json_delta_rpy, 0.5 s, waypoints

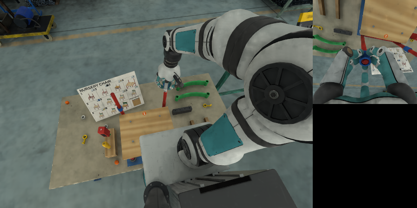R 387 39 472, -4 7 -100, 67 74 2, 24, tips 0 -18 147, 19 -6 146, 12 17 147, -12 17 147, -19 -6 147. Base. Head -12 62. Camera 3 174 1033, 46 -10 -88, -21 -98 0

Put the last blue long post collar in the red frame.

{"arm": {"position": {"x": 1.8, "y": -1.7, "z": -38.2}, "rotation": {"roll": 18.4, "pitch": 9.9, "yaw": 1.6}, "grip": 0.06, "thumb": {"thumb_x": 0.0, "thumb_y": 7.7, "thumb_z": -3.8}, "index": {"index_x": -7.4, "index_y": 3.9, "index_z": -3.5}, "middle": {"middle_x": -6.4, "middle_y": -8.7, "middle_z": -5.6}, "ring": {"ring_x": 4.7, "ring_y": -8.4, "ring_z": -4.7}, "little": {"little_x": 9.0, "little_y": 2.7, "little_z": -4.2}}, "base": {"forward": 0.0, "left": 0.1, "turn_left": 0.0}, "head": {"pan": 0.1, "tilt": 0.0}}
